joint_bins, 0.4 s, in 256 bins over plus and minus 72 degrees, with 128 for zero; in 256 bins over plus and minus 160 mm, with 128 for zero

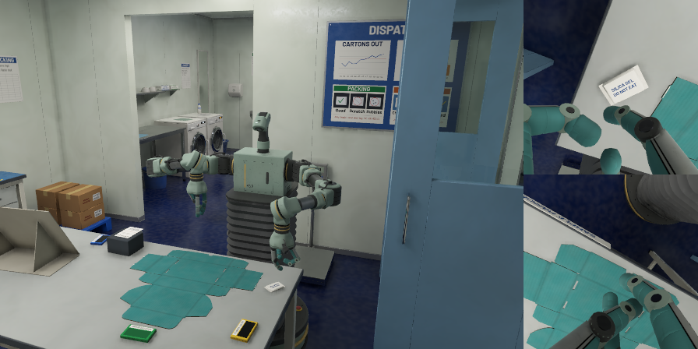R joints 94 43 -75 120 -126 131 121, 413 -185 990, 0 0 -100, 0 100 0, 27, tips 0 28 134, 13 12 154, -16 9 154. L joints 90 35 -90 70 -125 110 -36, 606 267 890, 0 0 -100, 81 -59 0, 9, tips 0 0 146, 16 -9 108, -16 -9 108. Torso joints 302. Base. Camera 1906 612 1619, -92 -30 -26, -32 95 1

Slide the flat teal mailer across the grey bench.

128 128 128 128 128 128 128 17 128 112 135 131 127 100 125 130 99 128 128 128 128 128 128 128 17 128 128 128 128 128 128 128 128 128 128 128 128 128
